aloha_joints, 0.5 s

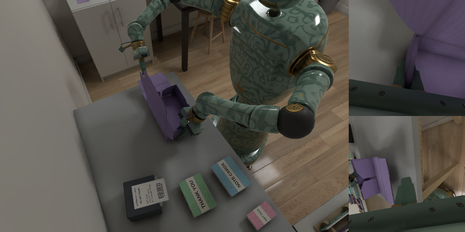R joints 109 61 -112 86 -60 63 -16, 569 -278 51, 16 66 -73, 12 -75 -65, 0. L joints 118 31 -122 110 -137 60 81, 580 113 24, 52 -13 -84, 0 -99 16, 9. Torso joints 240. Base. Camera 781 513 799, -24 -52 -82, -89 46 -3
[2.054, 0.540, -2.132, 1.913, -2.396, 1.046, 1.407, 0.08, 1.909, 1.068, -1.955, 1.508, -1.047, 1.096, -0.285, 0.00, 0.240, 0.000, 0.000, 0.000]

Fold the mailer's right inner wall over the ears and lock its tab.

[2.052, 0.543, -2.130, 1.917, -2.401, 1.044, 1.412, 0.00, 1.879, 1.008, -1.948, 1.581, -1.067, 0.956, -0.144, 0.00, 0.240, 0.000, 0.000, 0.000]
